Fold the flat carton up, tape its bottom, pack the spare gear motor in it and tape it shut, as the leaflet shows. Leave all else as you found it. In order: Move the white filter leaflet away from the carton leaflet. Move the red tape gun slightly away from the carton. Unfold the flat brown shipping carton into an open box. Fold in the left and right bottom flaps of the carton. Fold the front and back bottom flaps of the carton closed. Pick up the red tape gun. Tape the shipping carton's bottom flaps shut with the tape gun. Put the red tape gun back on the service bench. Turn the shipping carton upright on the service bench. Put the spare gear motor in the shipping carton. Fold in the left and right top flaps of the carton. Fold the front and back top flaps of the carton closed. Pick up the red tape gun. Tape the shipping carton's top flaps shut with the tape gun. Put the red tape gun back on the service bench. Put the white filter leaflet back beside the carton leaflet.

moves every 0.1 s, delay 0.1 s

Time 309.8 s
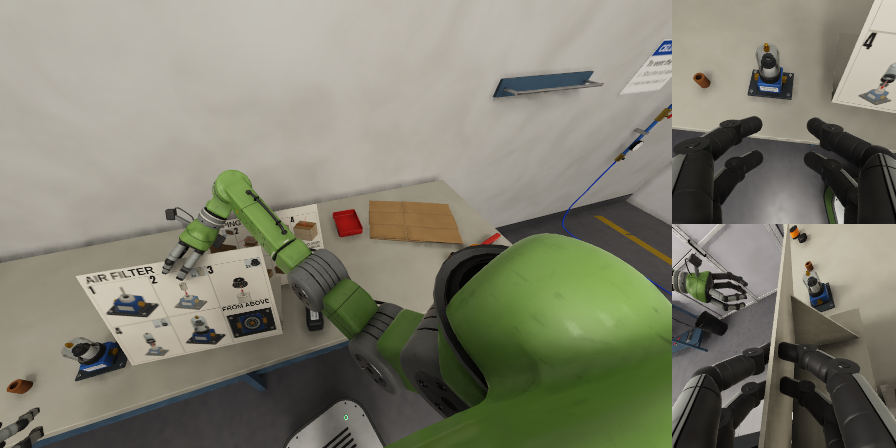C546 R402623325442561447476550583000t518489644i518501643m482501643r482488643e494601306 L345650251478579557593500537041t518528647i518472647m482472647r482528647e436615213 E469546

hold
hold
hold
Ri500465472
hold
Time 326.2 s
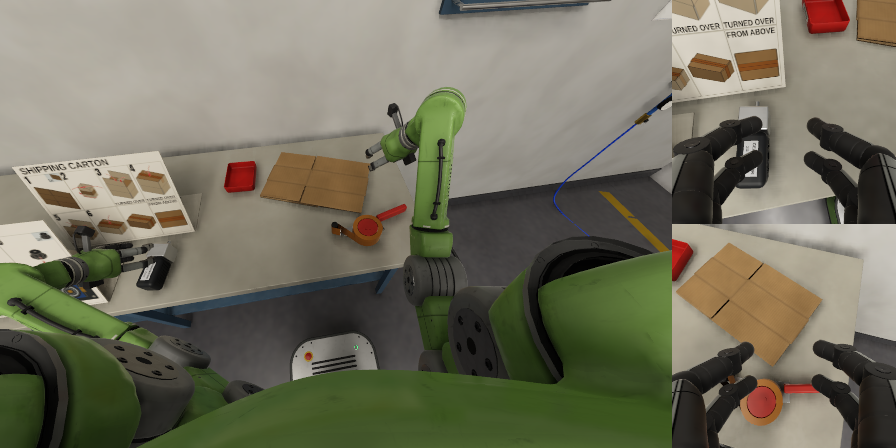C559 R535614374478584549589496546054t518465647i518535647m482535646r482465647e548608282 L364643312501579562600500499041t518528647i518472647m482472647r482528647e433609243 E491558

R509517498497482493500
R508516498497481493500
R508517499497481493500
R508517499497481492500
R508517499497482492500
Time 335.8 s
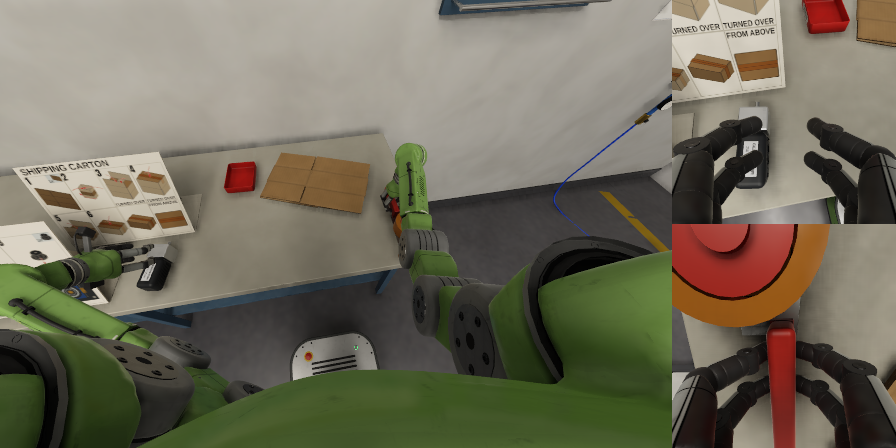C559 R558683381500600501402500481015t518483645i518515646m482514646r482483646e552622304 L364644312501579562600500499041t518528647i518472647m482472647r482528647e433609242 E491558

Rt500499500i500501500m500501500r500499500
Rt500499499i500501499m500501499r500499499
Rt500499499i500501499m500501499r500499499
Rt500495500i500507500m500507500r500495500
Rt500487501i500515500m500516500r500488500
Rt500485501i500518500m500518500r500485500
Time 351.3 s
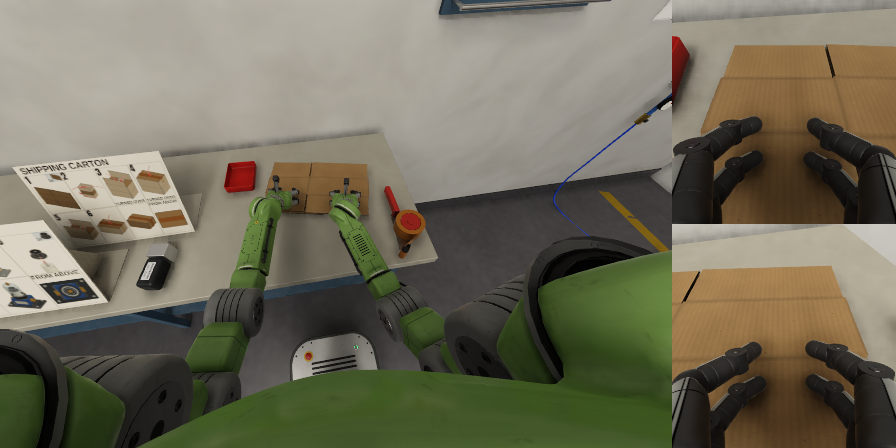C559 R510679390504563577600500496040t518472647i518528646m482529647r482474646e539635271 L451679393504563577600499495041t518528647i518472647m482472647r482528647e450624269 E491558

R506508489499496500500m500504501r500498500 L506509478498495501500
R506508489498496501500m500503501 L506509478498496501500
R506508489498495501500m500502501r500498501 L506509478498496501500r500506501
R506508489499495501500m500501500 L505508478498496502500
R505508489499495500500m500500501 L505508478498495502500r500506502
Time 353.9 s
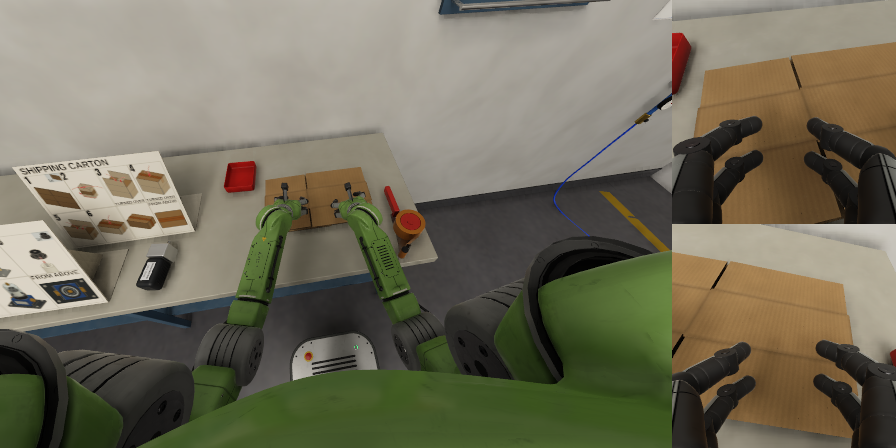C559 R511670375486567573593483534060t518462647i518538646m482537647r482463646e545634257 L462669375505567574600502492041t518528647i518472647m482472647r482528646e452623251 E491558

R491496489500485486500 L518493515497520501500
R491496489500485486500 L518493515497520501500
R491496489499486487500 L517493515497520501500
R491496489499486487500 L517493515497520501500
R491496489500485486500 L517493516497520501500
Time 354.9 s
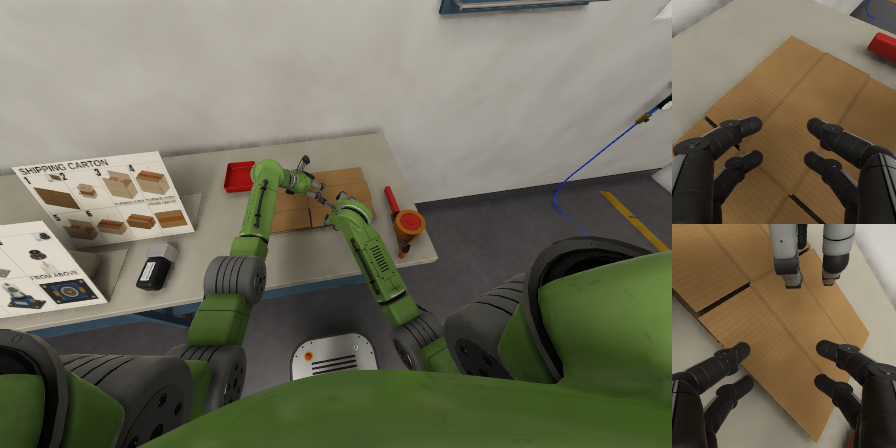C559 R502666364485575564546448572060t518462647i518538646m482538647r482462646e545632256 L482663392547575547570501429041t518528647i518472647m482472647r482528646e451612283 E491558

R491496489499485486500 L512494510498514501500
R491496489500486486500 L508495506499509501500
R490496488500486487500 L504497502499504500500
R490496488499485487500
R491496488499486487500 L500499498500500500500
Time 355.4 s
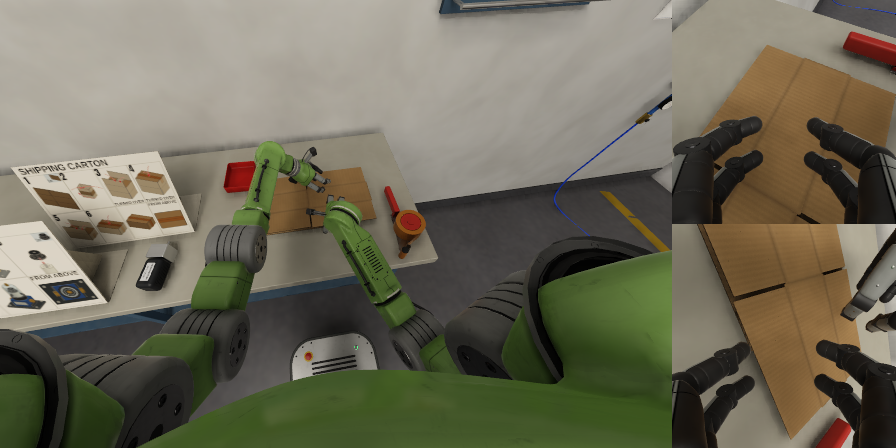C559 R497665358488579560512442580060t518462647i518538646m482538647r482462646e544631256 L487661396553577536556499417041t518528647i518472647m482472647r482528646e452604296 E491558

R492496490500487488500
R493498492500490490500 L500500499
R495498495499493494500
R498499497499497497500
R500499498500499499500
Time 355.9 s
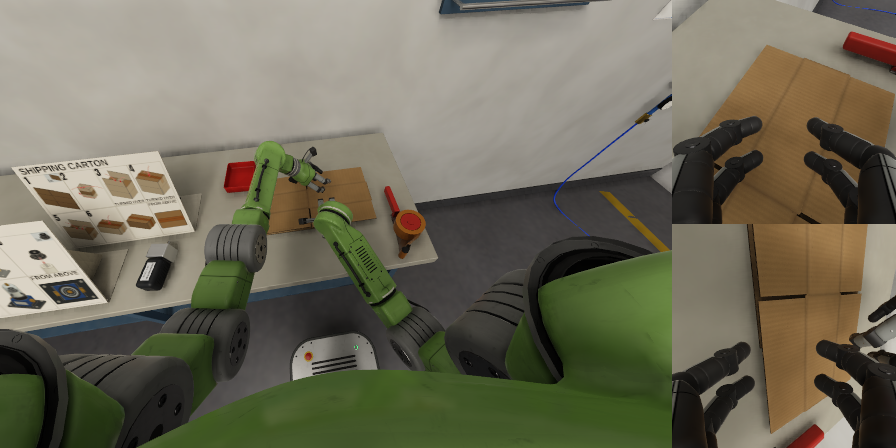C559 R493664355491582557487443581060t518462647i518538646m482538647r482462646e543630257 L487661396553577536557500417041t518528647i518472647m482472647r482528646e452603296 E491558

hold
hold
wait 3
R499500499
hold
R500500499
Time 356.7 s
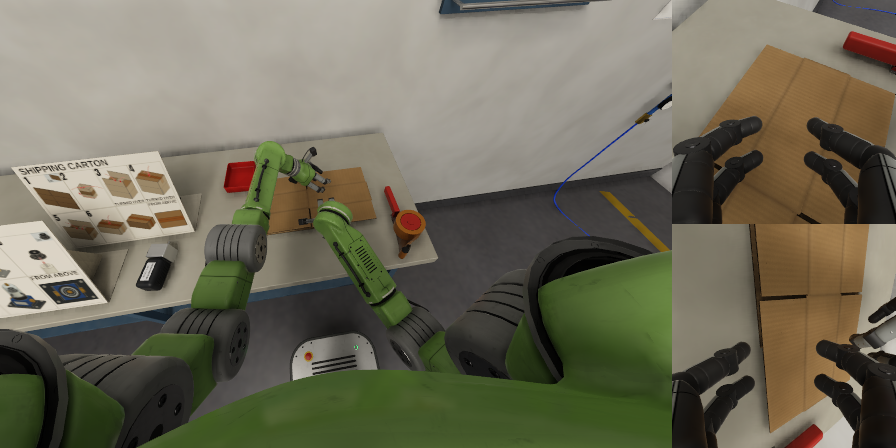C559 R493664354491582557487442581060t518462647i518538646m482538647r482462646e543630257 L487661396553577536557500418041t518528647i518472647m482472647r482528646e452603296 E491558

hold
hold
R500503501 L500504499
R499506503 L500510499
R499512507 L500519499
R498516510 L500525500
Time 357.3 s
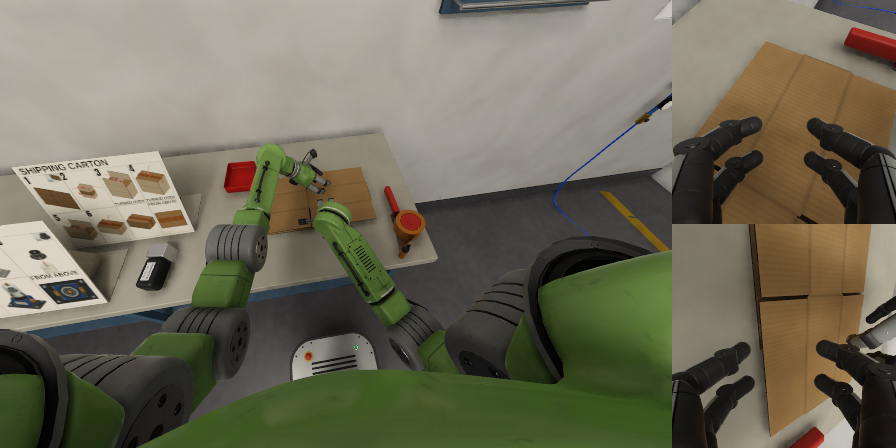C559 R493666356491582557487442581060t518462647i518538646m482538647r482462646e542630258 L487664396553577536556500417041t518528647i518472647m482472647r482528646e452604297 E491558

R498519512 L500527500
R498519511 L500525499
R499514508 L500521499
R499508505 L500517498
L500510498
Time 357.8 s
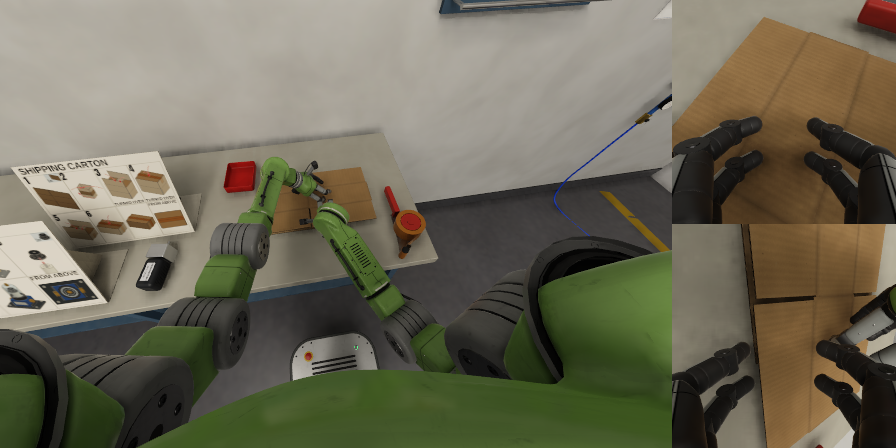C559 R492675361491582557487443581060t518462647i518538646m482538647r482462646e540632261 L487678396553577536556499417041t518528647i518472647m482472647r482528646e452607299 E491558

L500506498
R500500499
L500503498
R500500500
Lr500499501
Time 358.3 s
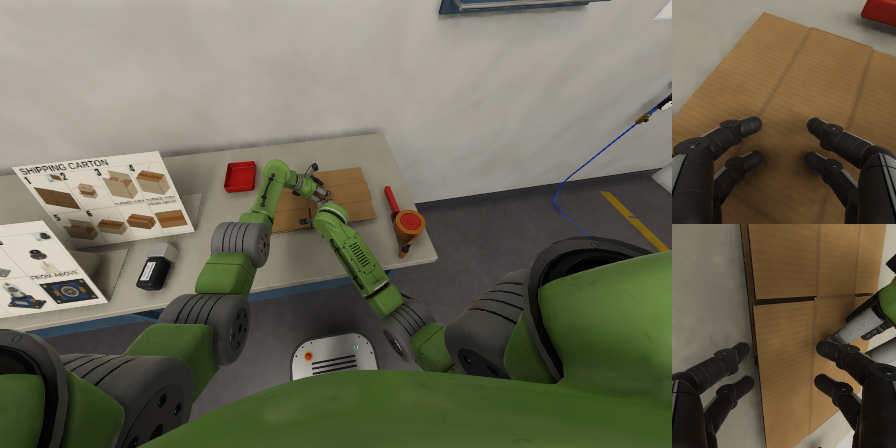C559 R492675362491582557487442581060t518462647i518538646m482538647r482462646e540632262 L487679397553576536557500418041t518528647i518472647m482472646r482529646e452607300 E491558

hold
R501501500
R501504500 L500504498
R501507502 L501505498
R500509503 L501506498
R500508505 Lm500499501
R499506507 L501507498
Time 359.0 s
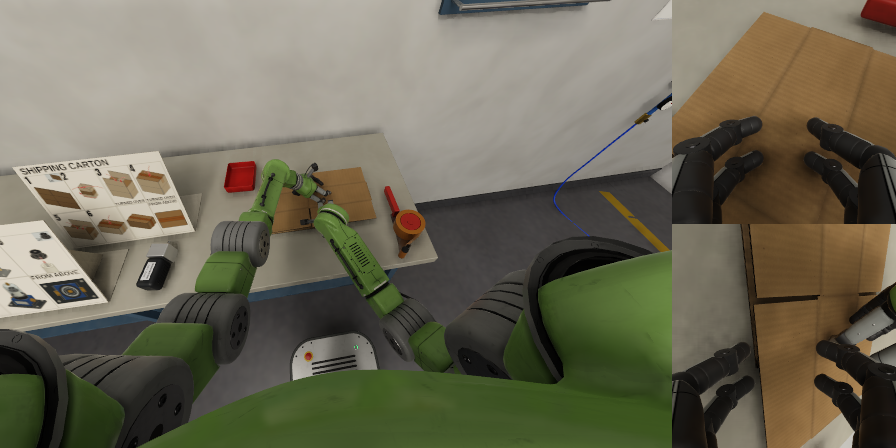C559 R492678363491582557487442581060t518462647i518538646m482538647r482462646e540633263 L487679397553576536557500418041t518528647i518472647m482472646r482528647e452607301 E491558

R499503508
R499502507
R500500506
R500500504
R500498503501500500500
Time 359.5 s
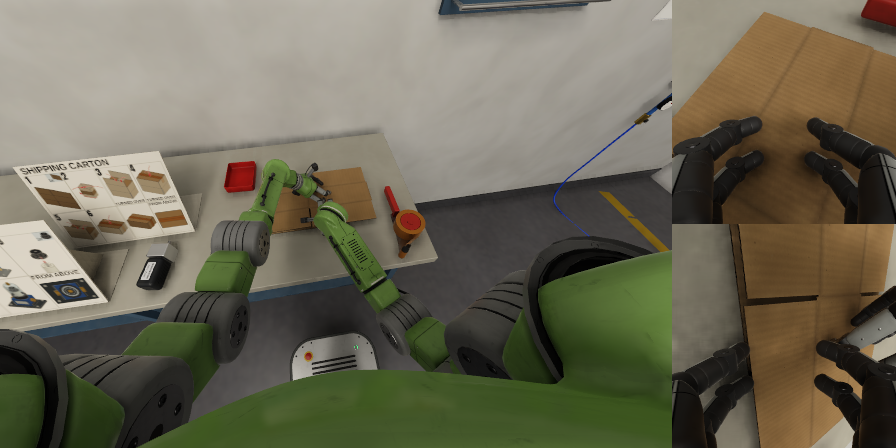C559 R492680366491582557487443581061t518461647i518538646m482538647r482461646e538633266 L487679397553576536557500418041t518528647i518472647m482473647r482529647e452607302 E491558

R499496503503500501500t500502500r500502500 Lr500498501
R499491504505500501500i500498500m500498500
R499487504507499501500t500507499i500492499m500492499r500509499 Lm500499500r500499500
R499484504510499502500i500491499m500491499r500510499
R499483505512500502500t500508499i500492499m500492499r500511499 Lm500501500r500502500
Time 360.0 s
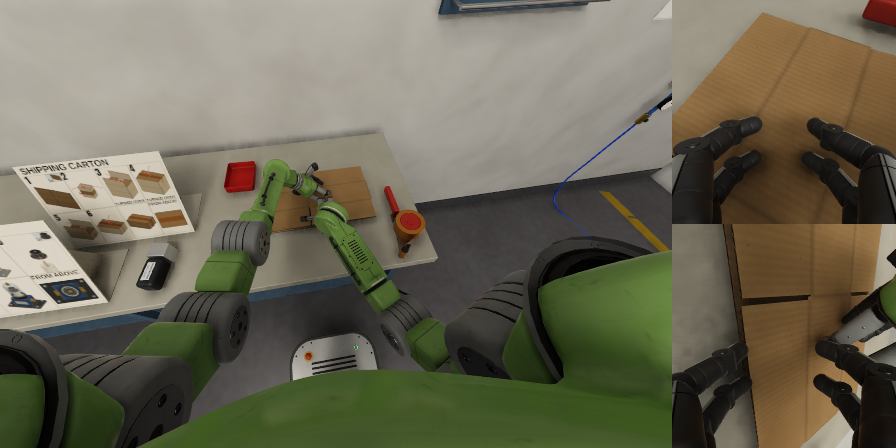C559 R492676368490578562487437577057t518461647i518534646m482533646r482461646e540633263 L487679398553576537557500418041t518528647i518472647m482469647r482525646e452607301 E491558

R498483507513500502500t500508499i500494499m500494499r500511499 Lm500503500r500503501
R498485508513500503500t500509499 Lm500505500r500505501
R498488509513500503500r500510499 Lm500507500
R498491509512500502500t500504500i500501500m500501500r500508499 Lr500507502
R497493508510500501500t500502500i500503501m500503501r500506499 Lm500508499r500508502
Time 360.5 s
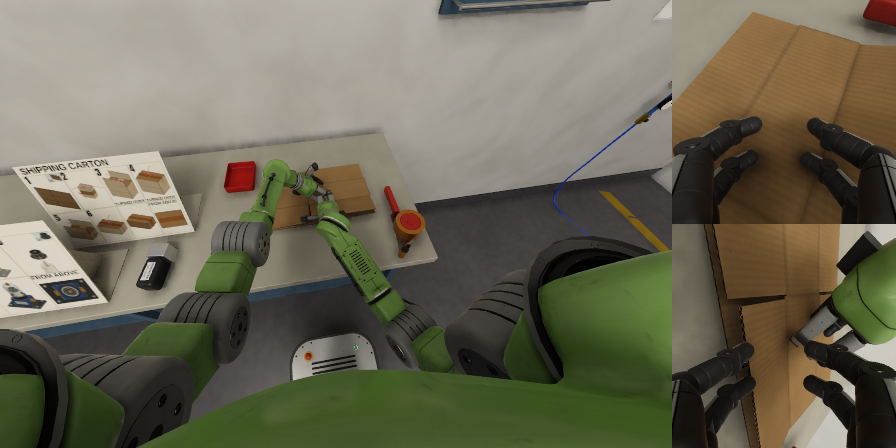C559 R491670370487565575489424564045t518465646i518526645m482526645r482463646e542635259 L487679398553576537557501418041t518528647i518472647m482467647r482524646e452607301 E491558

R498494506507500501500t500501500i500504501m500504501r500505499 Lm500509499r500508502
Rr500505500 Lr500509502
R499495503503500501500i500503501m500503501r500505500 Lm500507499
Rt500502500 Lr500510502
Rm500502500
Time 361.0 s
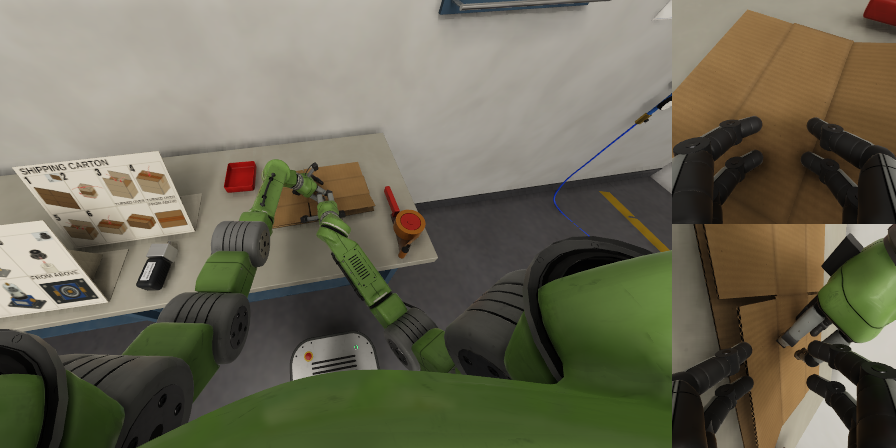C559 R491669372487559580490419558051t518463646i518530646m482530646r482461647e543636258 L487679398553576537557501418041t518528647i518472647m482472647r482525646e452607301 E491558

Ri500502500r500506500 Lr500511502
R499495503 Lm500501499
R499494504t500503500m500501500r500506499 Lm500500499r500512502
R499490507500499500500r500506499 Lm500498500r500513502
R498487509498498500500 Lm500496501
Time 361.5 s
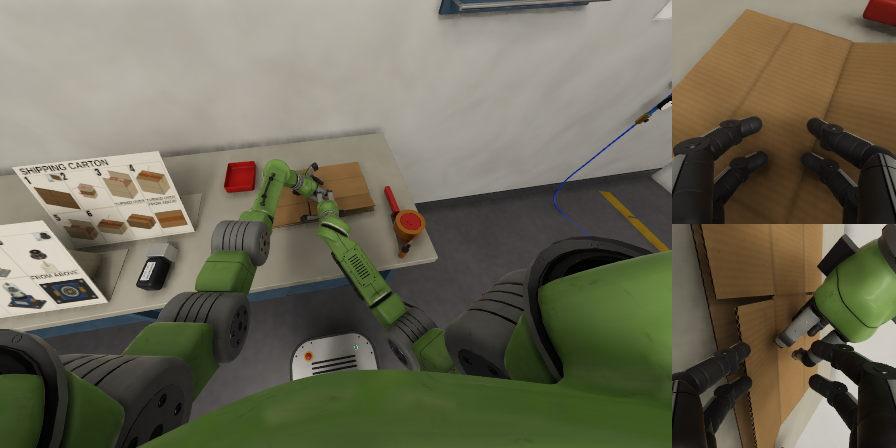C559 R491668373486559580489419558056t518461647i518533646m482532646r482459647e542636259 L487679397553576537557500418041t518528647i518472647m482476645r482525646e452607301 E491558

R497484512496498500500 Lm500496501r500513503
R497485515494499499500 Lr500513503
R496486517493500499500 Lm500497501r500514503
R496488517493500499500
R497491515495501499500 Lm500499500r500516502
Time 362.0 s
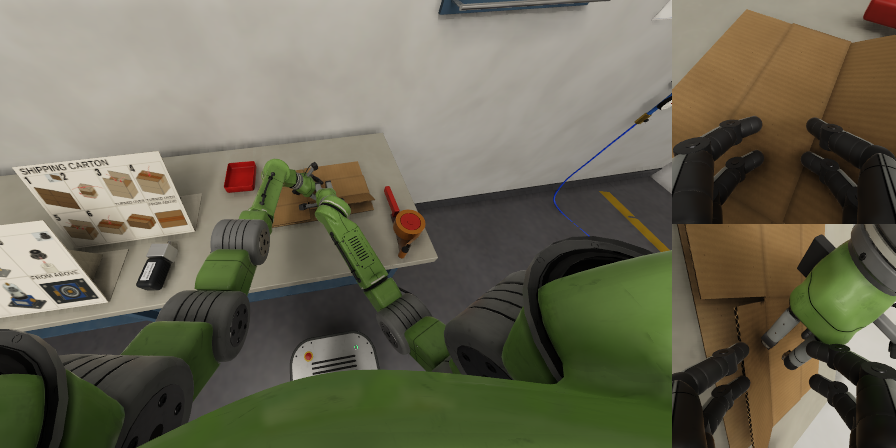C559 R490663378486567573487426566050t518460647i518527644m482533646r482457647e538633266 L486679398553576537557500418040t518528647i518472647m482472647r482525646e451606302 E491558

R498493512497501500500t500508499i500504502m500496499r500513499 Lr500516502
R499494506499501500500t500521497i500491499m500480495r500531495
R501493499t500533492i500477492m500465487r500547487 Lr500516501
R503492488t500531491i500477491m500470488r500545486
R506490479503500501500m500483493 L502511490
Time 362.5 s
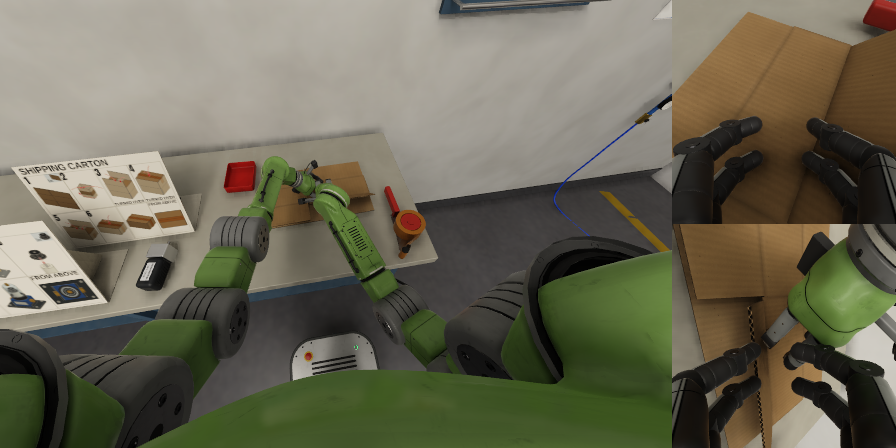C559 R490662378487572568486430570014t518478644i518508639m482508639r482475645e537630269 L487678398554576536557499418040t518528647i518472647m482472647r482527647e452605302 E491558

R510496473504501501500t500508497i500497499m500498501r500521491 L502505492
R515510469503501500500t500487507i500524511m500524511r500485507 L501497494r500508500
R517517469504501500500t500483507i500527511m500526510r500481507 L501486496r500505500
R518520470505501501500 L500475498t500497500i500503500m500502500r500500499
R519521474504501501500t500495501 L496472496503501502500t500495500i500505500m500505500r500497499
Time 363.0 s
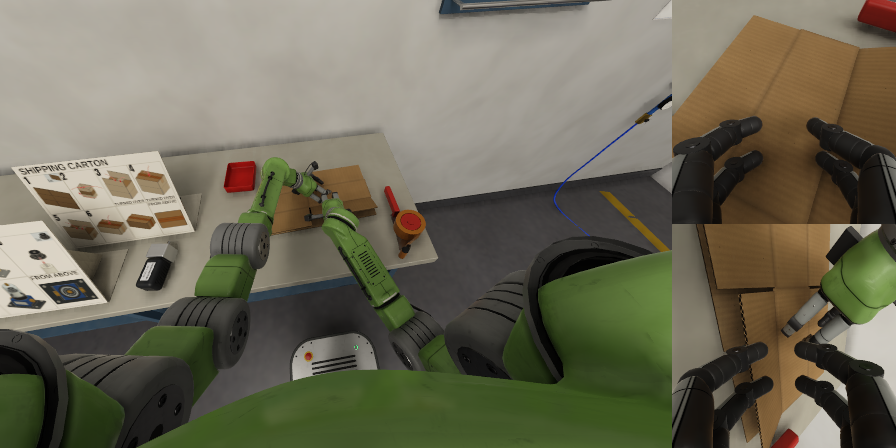C559 R498666362487567573488425566035t518474646i518524646m482525646r482476646e547634251 L487674396553577536557500418039t518528647i518472647m482472646r482540647e452606298 E491558

R521519480504501501500 L489476492504503504500t500495500i500505500r500495499
R524516489 L480484487507505507500t500495500i500505500m500505500r500495500
R526515497503500500500t500499500r500499500 L471491482510507509500t500495500i500505500m500505500r500495500
R526513503 L465497478511509511500t500495500i500505500m500505500r500495500
R525512504502501500500 L463498477512510512500t500495500i500505500m500505500r500495500
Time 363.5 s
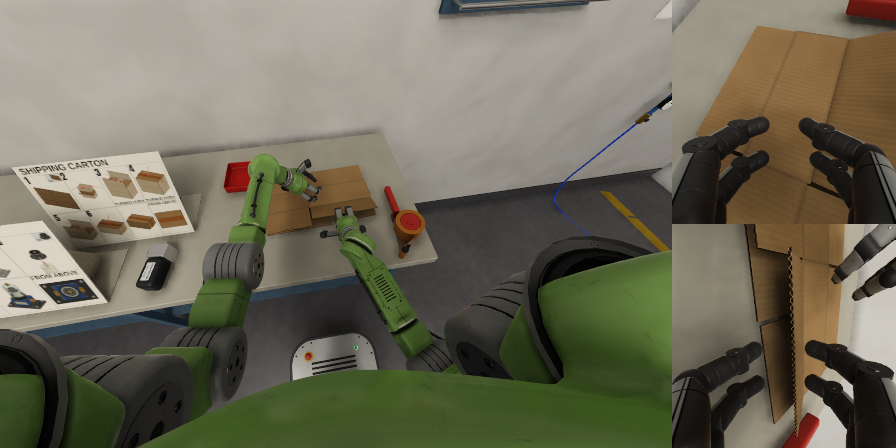C559 R508673358487563577490422562039t518473647i518528647m482528646r482472647e552635242 L477667390547578541549516414025t518520647i518479647m482479646r482534647e449610289 E491558

R519508504502501500500 L463500477512510513500t500495500i500505500m500505500r500495500
R513506502 L463500476512509513500t500495500i500505500m500505500r500495500
R506503501 L463500476512509513500t500495500i500505500m500505500r500495500
L463500477512509512500t500495500i500505500m500505500r500495500
R500499499 L462500477512510512500t500495500i500505500m500505500r500495500
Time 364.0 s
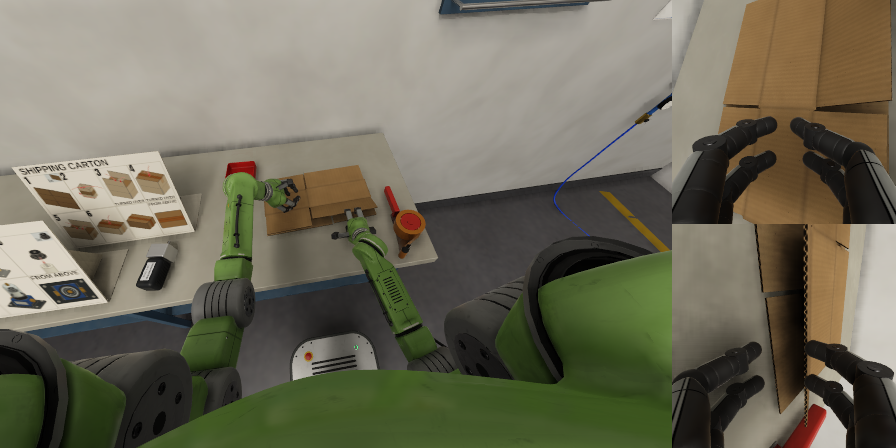C559 R516677360487562578490421561039t518472647i518528647m482528646r482472647e552635240 L456666378537577552526546415008t518511647i518487647m482487646r482526647e445620269 E491558

L463500477512510513500t500495500i500505500m500505500r500495500
L463500476513509513500t500495500i500505500m500505500r500495500
L463499477513509512500t500496500i500505500m500505500r500495500
L463500477512509512500i500505500m500505500r500495500
L464500477512509513500r500495500
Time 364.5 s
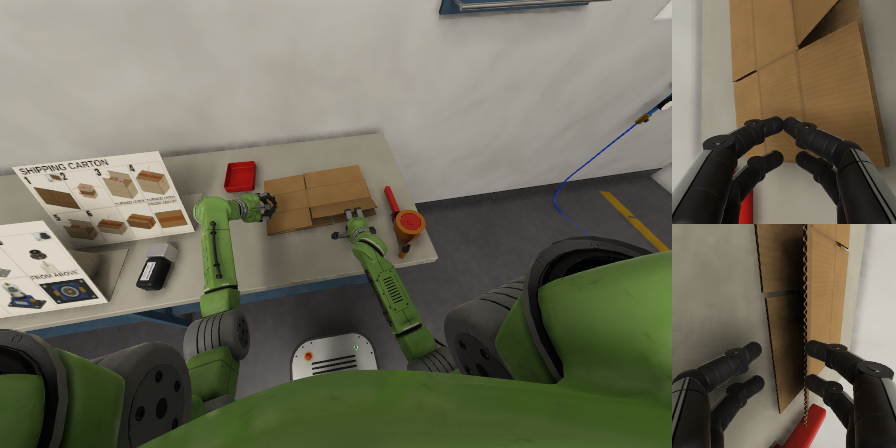C559 R516677360487562578490421561039t518472647i518528647m482528646r482472647e552635240 L439666368531572562502565424000t518506647i518492647m482493647r482519647e443625257 E491558

L465500477512509513500r500495500
L467500479511508511500r500494500
L475500484508506508500r500494500
L483499489506504506500r500494500
L492500494r500494500
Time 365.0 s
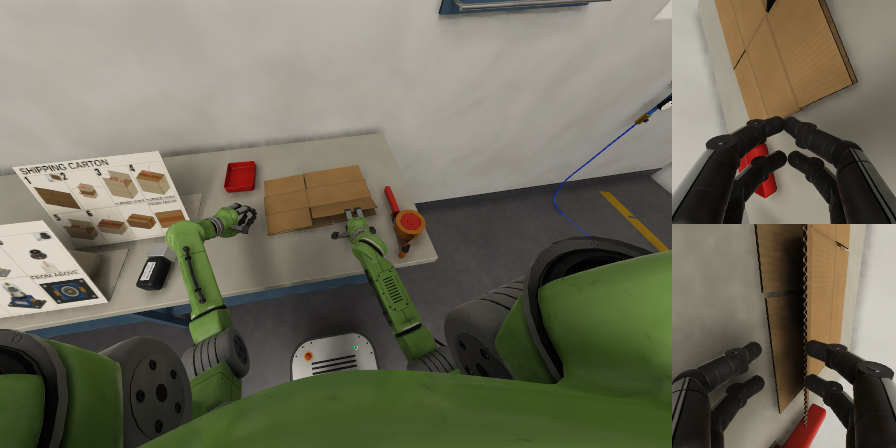C559 R516677360487562578490421561039t518472647i518528647m482528646r482472647e552635240 L423666359527565571480576438000t518506648i518493648m482496647r482511647e443629247 E491558

Lr500494500
L500499499t500496498i500506497m500504498r500496498
Lt500495498i500507497m500505498r500496498
hold
Lt500495498i500507497m500506498r500495498
R500500501 L501501499m500505498r500496498
R501500506500498500500 L503505499t500496498
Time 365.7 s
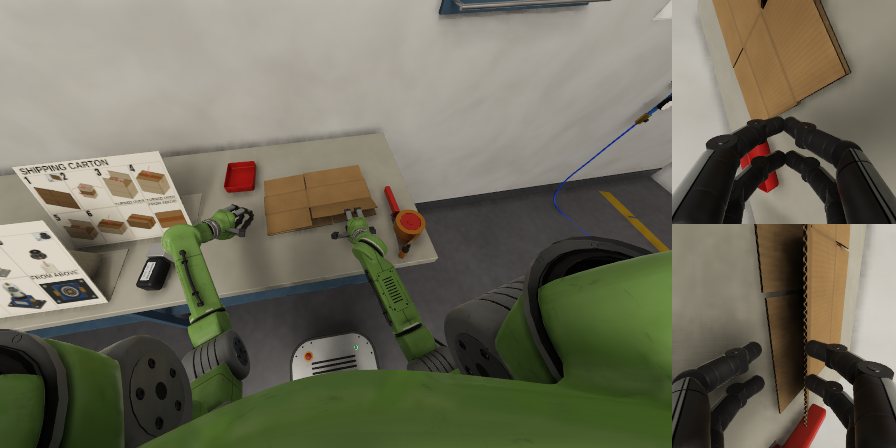C559 R516677360487562578490421561039t518472647i518528647m482528646r482472647e552635240 L421666358527564572478577440000t518506647i518493648m482495647r482508647e443629246 E491558

R501500512500497500500t500501500i500498500m500499500r500501500 L506511499500499501500i500506497
R501500519500497500500t500508498i500489497m500490498r500510498 L509519498500498501500
R499501523500497500500t500501500i500499500m500499500r500501500 L510525497500497500500i500507497m500505498r500495498
R498501524t500500501i500501500m500500501r500500501 L510526497500497500500t500496498
R496501522t500502501i500499501m500499501r500502501 L508523498
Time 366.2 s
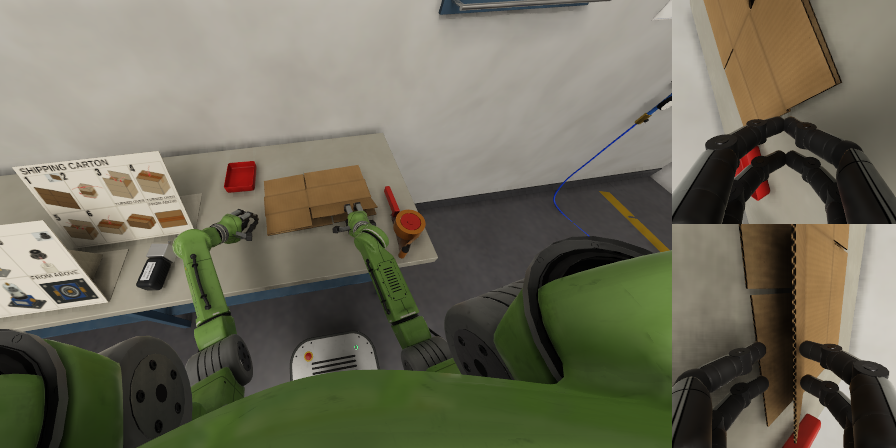C559 R516678368484562577487421560029t518477646i518522645m482523646r482477646e549636246 L424673357525565572479576439000t518506647i518493647m482496647r482508647e445631244 E491558

R496501518501500500500t500505500m500496500 L506519499501499500500i500506497
R497501512502500501500t500506500m500495500r500506500 L504514499
R499501506502500501500t500506500i500496500m500495500r500505500 L502509499t500497498
R501500501503500501500t500505500i500496500m500495500r500505500 L501504499
R501500498504500500500t500506500i500496500m500495500r500505500
